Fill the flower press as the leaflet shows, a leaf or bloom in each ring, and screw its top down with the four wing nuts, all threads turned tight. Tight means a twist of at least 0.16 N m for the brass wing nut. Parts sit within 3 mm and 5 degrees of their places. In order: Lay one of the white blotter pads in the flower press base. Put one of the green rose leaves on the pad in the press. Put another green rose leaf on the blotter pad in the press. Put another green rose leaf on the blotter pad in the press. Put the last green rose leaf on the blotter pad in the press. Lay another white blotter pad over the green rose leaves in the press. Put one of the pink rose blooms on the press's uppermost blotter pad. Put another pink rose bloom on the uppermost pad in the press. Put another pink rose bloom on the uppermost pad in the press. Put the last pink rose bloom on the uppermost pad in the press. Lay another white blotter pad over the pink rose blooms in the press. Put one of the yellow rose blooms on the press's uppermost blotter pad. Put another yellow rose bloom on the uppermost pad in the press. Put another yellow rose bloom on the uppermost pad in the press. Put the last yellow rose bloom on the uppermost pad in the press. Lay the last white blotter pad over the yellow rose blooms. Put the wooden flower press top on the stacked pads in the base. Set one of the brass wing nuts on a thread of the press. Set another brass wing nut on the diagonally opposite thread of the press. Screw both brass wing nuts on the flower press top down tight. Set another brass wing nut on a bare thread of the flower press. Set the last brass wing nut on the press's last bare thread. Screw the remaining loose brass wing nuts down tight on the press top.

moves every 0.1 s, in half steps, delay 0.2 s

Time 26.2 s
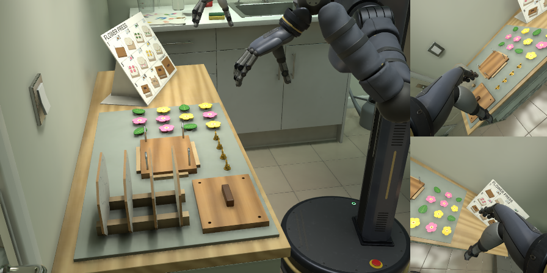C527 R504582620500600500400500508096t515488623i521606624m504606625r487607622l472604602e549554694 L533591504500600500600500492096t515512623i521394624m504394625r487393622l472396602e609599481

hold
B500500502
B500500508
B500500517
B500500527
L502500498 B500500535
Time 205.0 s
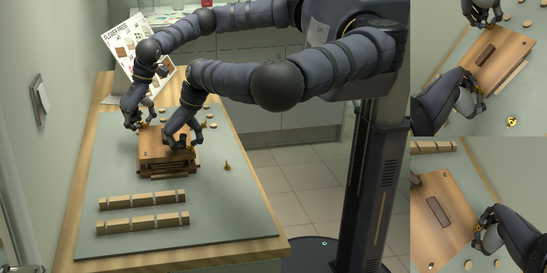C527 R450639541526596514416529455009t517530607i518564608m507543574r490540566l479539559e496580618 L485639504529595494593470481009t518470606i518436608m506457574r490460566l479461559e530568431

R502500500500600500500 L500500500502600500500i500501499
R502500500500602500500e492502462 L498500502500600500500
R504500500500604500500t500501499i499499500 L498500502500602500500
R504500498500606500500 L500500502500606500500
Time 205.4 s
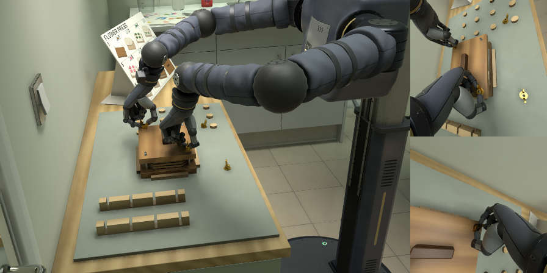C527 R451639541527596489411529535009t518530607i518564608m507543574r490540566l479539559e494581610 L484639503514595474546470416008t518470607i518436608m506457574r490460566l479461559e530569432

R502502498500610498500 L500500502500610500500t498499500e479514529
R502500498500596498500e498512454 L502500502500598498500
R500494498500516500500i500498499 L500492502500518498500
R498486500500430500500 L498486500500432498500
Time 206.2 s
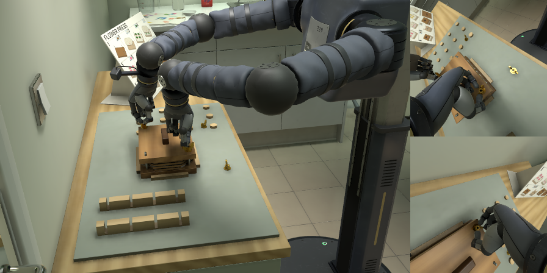C527 R451636540522596481428529563008t518530606i518563608m507543574r490540566l479539559e494579608 L483636503505596471515471406007t517469607i518437608m506457574r490460566l479461559e530568432

R498494500500400500500 L500494498500400500500t501501500e506472494
R496496498498402500500 L500496498500402500500e498468504
R498498498498402500500 L502498498500402498500
R500500500500398500500 L504500500500396498500
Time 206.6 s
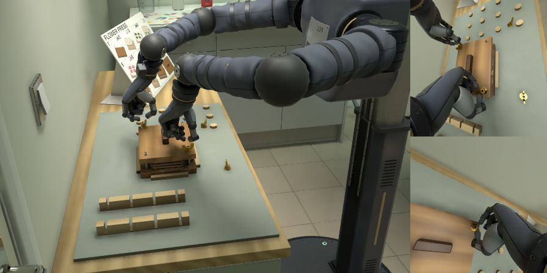C527 R451634541530595500405530503008t518531606i518564608m507543574r490540566l479539559e495579614 L484634503522596480571471436008t517470606i518437608m506457574r490460566l479461559e532564430

R500502498500394500500 L504500500498392500500e481492525
R498500498498392500500 L502500500498392500500
R498500498498394500500 L502500500500392500500
R500500498500394502500 L504502500500392500500e474502539
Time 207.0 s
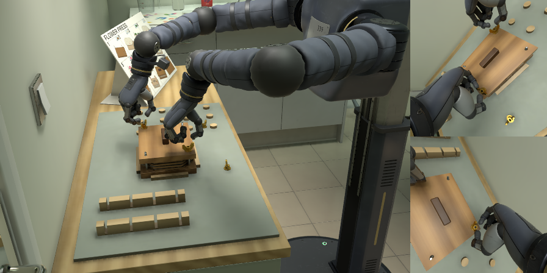C527 R450634541520595523437530428008t518531606i518564608m507543574r490540566l479539559e496580617 L485633504529596504594471515008t518470606i518437608m506457574r490460566l479461559e528561435

R502500496500390502500 L504502500498392500500
R502508498500388500500 L504508502498388498500
R502520498500386500500e492502446 L504518504500388498500e476526539
R502518498500418500500 L502518502500420500500e485518527
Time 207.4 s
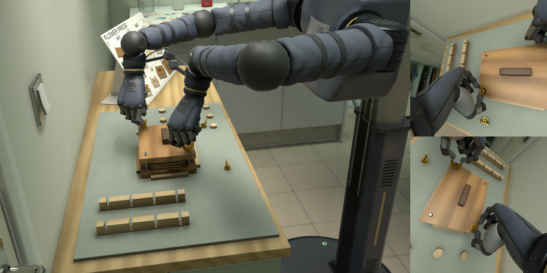C527 R449634541497596529510529405008t518531606i518564608m507543574r490540566l479539559e494582609 L485634504516596524553471580008t518470606i518437608m506457574r490460566l479461559e522563442

R500506498500466500500 L500508500500466500500
L502500500
hold
hold
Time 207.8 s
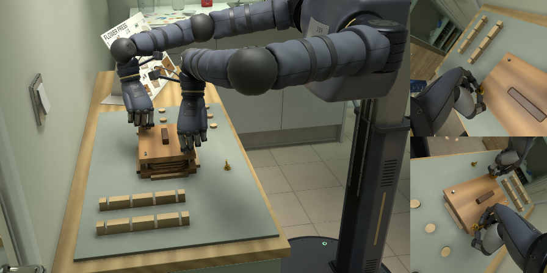C527 R449637540484596524553529420008t518531606i518564608m507543574r490540566l479539559e493582604 L485637505503596529510471595008t518470606i518437608m506457574r490460566l479461559e520566446

hold
R498510502500550500500 L498510500500550500500
R498518502500598500500 L498518498500598500500e515492473
R500512504500612500500 L500512498500612500500e521486465
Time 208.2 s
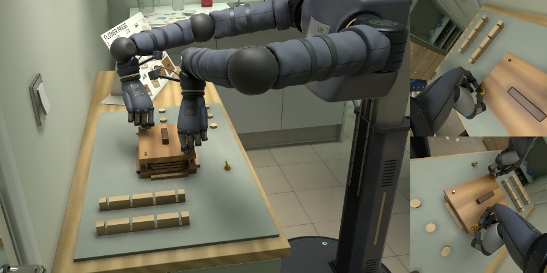C527 R449637540484596524553529420008t518531606i518564608m507543574r490540566l479539559e493582604 L485636505503596529510471595008t518470606i518437608m506457574r490460566l479461559e520566446

R498504506500612500500 L498504500500612500500e522488463
R498502504500610500500 L496502500500608500500
R500504506500606500500t501500501 L496502502500606500500e523492467
R502502506500606500500 L498500502500608500500t499499500
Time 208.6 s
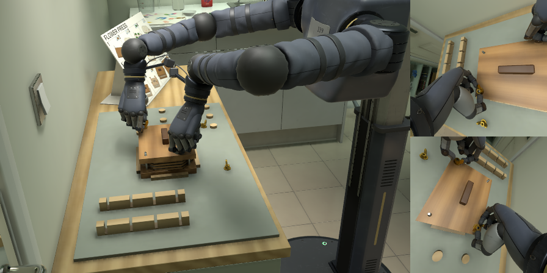C527 R450639541509595528471530409008t517531606i518564608m507543574r490540566l479539559e496582615 L485639504525596515581471551009t518470606i518436608m506457574r490460566l479461559e526563437

R502502504500610500500i500499501 L498500502502608500500
R502502504500608502500 L498500504502606500500e515490481
R502500502500602500500i499499501 L498500502500600500500
R502500502500598500500 L498498502500596500500i500500501e502496498
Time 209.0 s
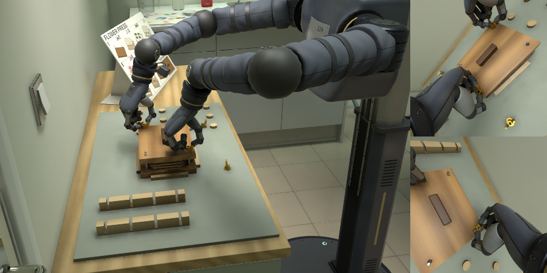C527 R450639541527596513413529459008t517530607i518564608m507543574r490540566l479539559e496582617 L485639504529595493592470476009t518470607i518436608m506457574r490460566l479461559e530562432

R502502500500596500500 L498500502502596500500
R502502500500596500500 L498500500502598500500
R504500500500600500500i500499499 L498500500500600500500t499498499
R504500500500602500500 L500502502500604500500i500500499
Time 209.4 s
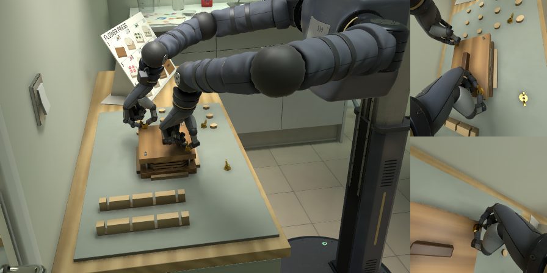C527 R451639541528596494407529521008t518530607i518564609m507543574r490540566l479539559e495583613 L484639504519595477559470425009t518471607i518436608m506457574r490460566l479461559e530562432

R502502498500606498500t500500499 L500500504500608500500e479520527
R502500498500612498500e496504446 L500500502500612500500
R502496498500554500500 L500494502500554500500
R498488498500460500500i500499499 L498488500500460498500t498499499
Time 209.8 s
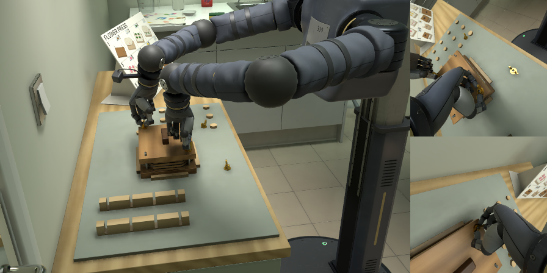C527 R451639540513596473458530586009t517530607i518564608m507543574r490540566l479539559e494587600 L483639504493596471478470407008t518469606i518436608m506457574r490460566l479461559e526568437

R498482502500404500500e498474544 L498482498498406498500
R500478502500392500500e500470552 L502480498498394500500t499500500
R498482502500396500500i500501500e502476546 L502482498500396500500t501501501
R496488500500400500500 L500488498500400500500
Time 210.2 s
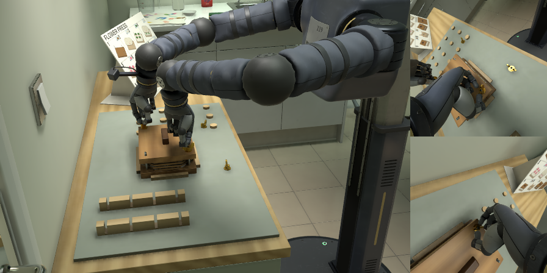C527 R451637540518596477441529575008t517530606i518563607m507543574r490540566l479539559e494584604 L483637503500596470498470405007t517468606i518436608m506457574r490460566l479461559e527566435

R496492498500402500500 L500492498500402500500
R498496498498404500500 L502496498500402500500
R500498500498404500500 L504498498500404500500e502514496
R500500500500400500500e505494520 L502500498500400500500e498544498
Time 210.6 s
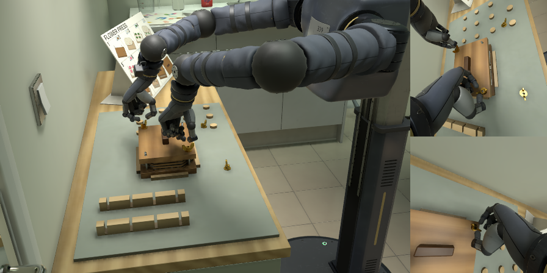C527 R451634541529596500404529503008t517530606i518564607m507543574r490540566l479539559e495580615 L484634503522596480571470437008t517469607i518436608m506457574r490460566l479461559e531558431

R498500498500394500500 L502500498500394500500
R498500496500392500500 L502500498500390500500
R500500498498390500500 L502500500500390500500
R500500498498390500500 L504500502498390500500
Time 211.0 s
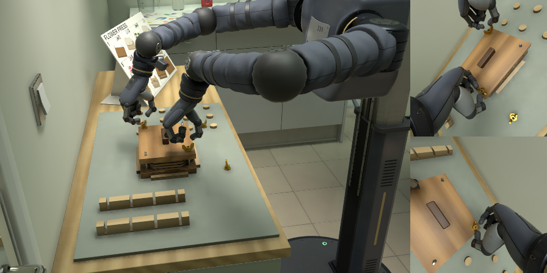C527 R450634541522595521430530435008t517530606i518564607m507543574r490540566l479539559e496580617 L485634503529596502595471505008t518469607i518436608m506457574r490460566l479461559e529564433

R500500498500390500500 L504502502498390498500e472500541
R502504496500388500500 L504506502500388498500e472498543
R502514498500386502500 L504514502500386498500e474512541
R502522498500422502500 L504522502498422498500e483518531
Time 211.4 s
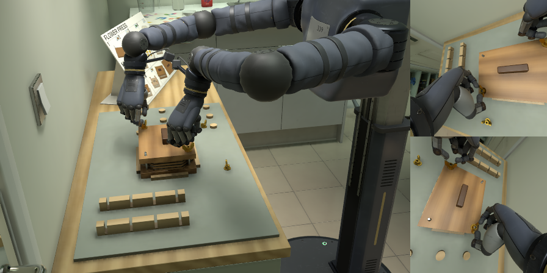C527 R449634541500596530502530405008t517530606i518564607m507543574r490540566l479539559e494581610 L485634504518596523560471575008t518469607i518436608m506457574r490460566l479461559e523565441

R500524500500512500500 L500524500498512500500e498508504
R496518504500584500500 L498518500500584500500e515502473
R498510504500608500500e510500548 L498508500500610500500
R498502504500612500500i500499501 L498502500500612500500i500501500
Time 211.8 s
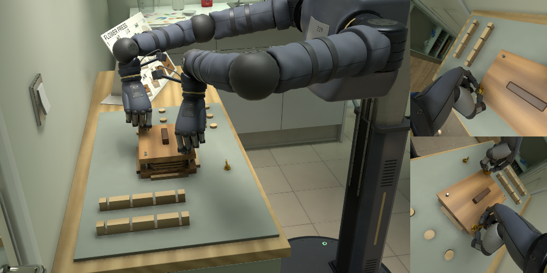C527 R449638540490596528533530410008t517530606i518564607m507543574r490540566l479539559e494583607 L485638505510596527532471590008t518469607i518436608m506457574r490460566l479461559e522567444

R498502504498608500500t500500501 L496500500500608500500
R500502504500606500500e511514526 L496500502502606500500
R502500506500608500500 L498500502502608500500i500501500
R502500504500610500500t501501500 L498500502500608500500t499500499
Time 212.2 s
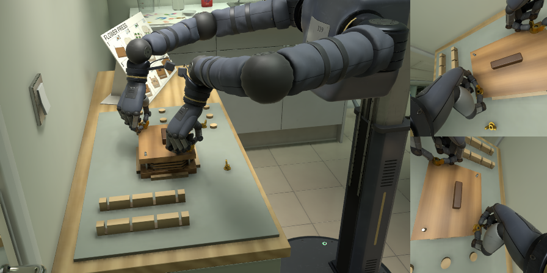C527 R450639541516596525448529420009t517530606i518564608m507543574r490540566l479539559e496584617 L485639504528596508591470528009t518470607i518436608m506457574r490460566l479461559e528566434

R502502504500608500500i499499500e500500496 L498500502500606500500e511496486
R502502504500604500500 L498500502502602500500i500501500
R502500502502602500500 L498500502502600500500
R504500500500600500500e490504460 L498500500500600500500
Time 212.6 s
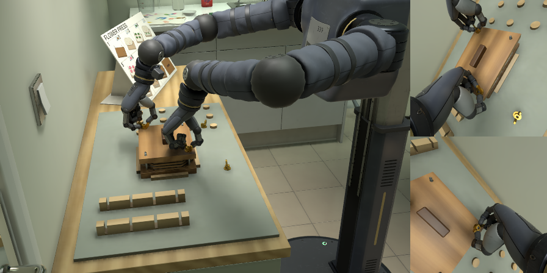C527 R451639541529596505406529483008t517530607i518564608m507543574r490540566l479539559e496585615 L484639504526595485583470453009t518470606i518436608m506457574r490460566l479461559e531566431

R504500498500600500500 L498500502500602500500t499499500
R502500500500602500500i500499499e492506452 L500500502500604500500
R502500498500606500500 L500500502502606500500i500499500
R504500496500610500500t500500499i500499499e494502448 L500498502500610498500e479514535
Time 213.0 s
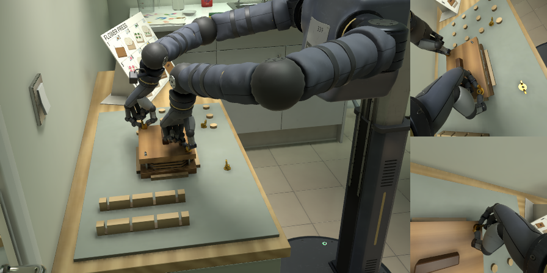C527 R451639541524596483421529554008t517530607i517564608m507543574r490540566l479539559e495587607 L484639504508595471527470408009t518470607i518437608m506457574r490460566l479461559e529569433

R504500496500592498500e492480460 L500498502500592498500t498499499
R500492498500508498500 L498492502500510500500
R498486500500424500500i500498500 L498486500498426498500
R498480502500394500500i500499500e500474548 L502480498498396498500t498499500e521472471
